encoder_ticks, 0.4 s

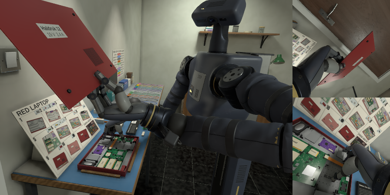R joints 17 14 -37 116 -9 -99 53, 482 -114 40, 0 -1 -100, 95 -31 0, 70, tips 15 -12 123, 15 102 125, 6 44 75, -10 40 66, -21 39 59. L joints 47 90 -67 139 -55 -55 -60, 482 321 443, 49 -14 86, -86 3 50, 0, tips 16 -41 124, 22 -53 125, 5 -51 125, -11 -48 117, -28 -53 108. Torso joints 707. Base. Camera 416 723 522, -11 -95 -29, -99 10 4
2240,2205,1625,3363,1941,918,2646,70,15,-12,123,15,102,125,6,44,75,-10,40,66,-21,39,59,2588,3077,1289,3631,1426,1426,1360,0,16,-41,124,22,-53,125,5,-51,125,-11,-48,117,-28,-53,108,707,0,0,2048

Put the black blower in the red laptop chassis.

2250,2238,1688,3392,1977,889,2624,49,15,9,125,15,85,126,6,44,73,-10,40,65,-21,39,58,2588,3076,1289,3631,1426,1425,1358,0,17,-79,102,19,-32,113,5,-41,120,-11,-46,116,-27,-53,108,707,0,0,2048
